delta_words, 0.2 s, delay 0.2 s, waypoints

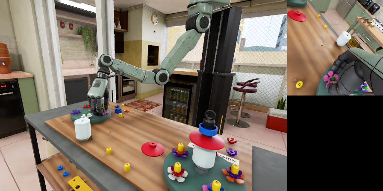R -210 280 714, 5 98 17, -27 18 -95, 41, tips 19 26 149, 31 86 150, 8 86 150, -13 49 78. Base. Camera 345, 1 26 96, 100 -3 0

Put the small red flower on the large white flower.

R up 1t500500500i500500500m500500500r500500502 B500500500
